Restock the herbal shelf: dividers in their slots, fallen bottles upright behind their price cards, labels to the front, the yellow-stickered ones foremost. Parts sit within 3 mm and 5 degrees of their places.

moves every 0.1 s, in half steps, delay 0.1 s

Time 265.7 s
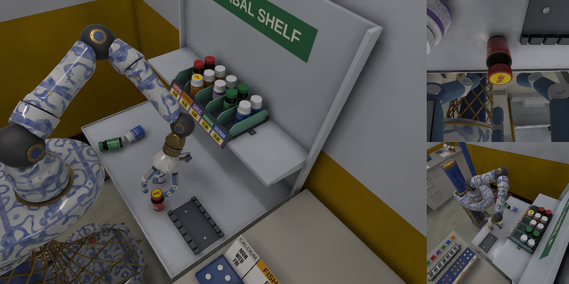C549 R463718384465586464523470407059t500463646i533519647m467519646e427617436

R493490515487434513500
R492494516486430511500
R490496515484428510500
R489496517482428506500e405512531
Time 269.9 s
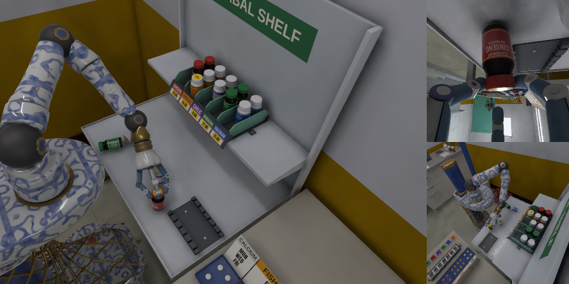C549 R464721381530565430592462504048t500474647i528516647m468519646e391627451

R502430530500480500500
R502416551501466498500
R503412569500456497500
R504414581500452497500
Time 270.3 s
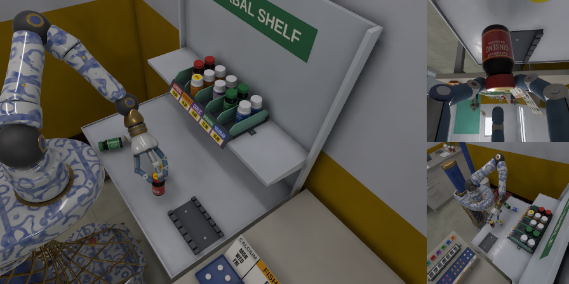C549 R465705390543566438590461521048t500474647i528516647m468519646e380615446

R504418586500450497500
R505422589500448497500
R505424592500448497500
R505426595501448498500
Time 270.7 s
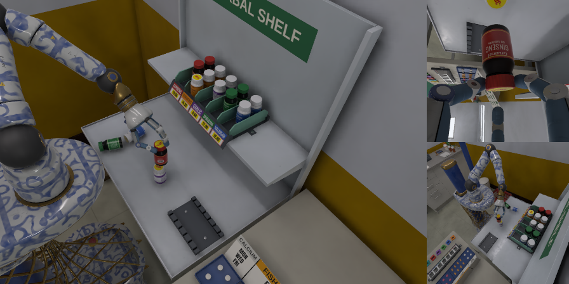C549 R467687409564566459575460553048t500474647i528516647m468519646e362601434

R505428595501450498500
R505428595503450497500
R504430596503448497500
R504430596501448498500
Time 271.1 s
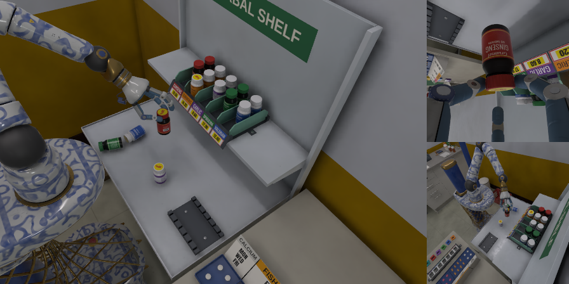C549 R468672431574566487549459577048t500474647i528516647m468519646e356590419

R507432596501448498500
R513436598503448500500
R517440599503448500500
R527450597503448500500
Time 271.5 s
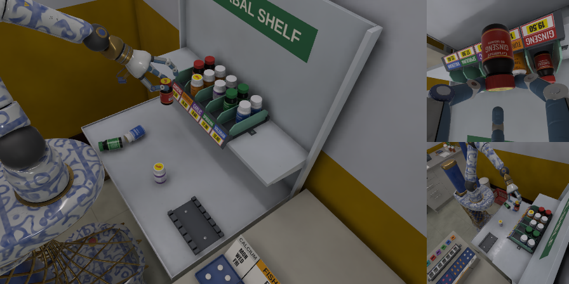C549 R471657454573566518516459590048t500474647i528516647m468519646e363578406

R534460595503448500500
R538470583503458500500
R536480566504468501500
R530494543504482501500
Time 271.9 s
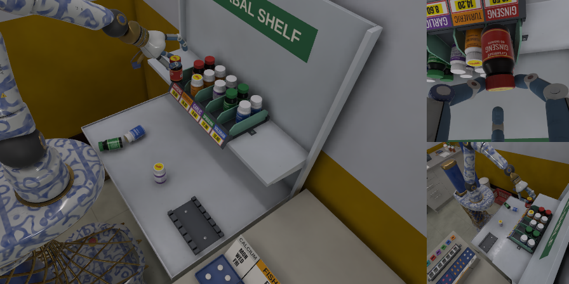C549 R478650474563566542485458589048t500474647i528516647m468519646e384571398

R521504522502492501500
R510508510
hold
hold
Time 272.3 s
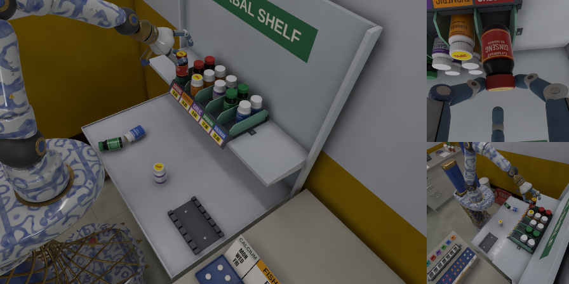C549 R482650479560566546480457588048t500474647i528516647m468519646e393571399

hold
R502510501500500503500
R503520503499498504500
R505524504499498504500
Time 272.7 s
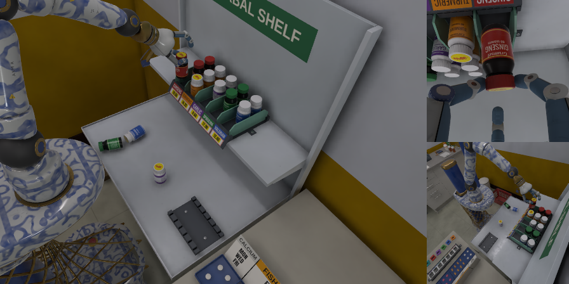C549 R482652479559567546480457588048t500474647i528516647m468519646e394572399

R509526505499498504500
R518532512
R528538520503500500500
R520538516
